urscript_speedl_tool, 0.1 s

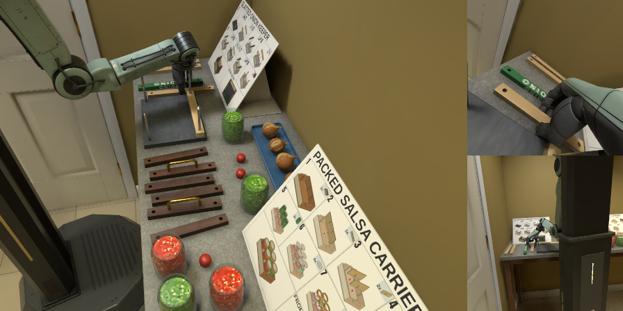R -185 693 1111, 0 100 0, -22 0 97, 20, tips 20 36 148, 31 75 150, 7 75 149, -13 49 73. Base. Camera 711, 1 68 73, 100 -2 0

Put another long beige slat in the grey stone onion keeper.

speedl(in_tool([0.000, 0.000, -0.007, 0.00, 0.00, 0.00]), a=5)
rq_move(245)
set_thumb([-0.005, -0.030, 0.015])
set_index([0.004, 0.015, 0.005])
set_middle([0.000, 0.015, 0.005])
set_ring([0.000, 0.005, -0.009])
set_base([0.000, 0.000, 0.00])
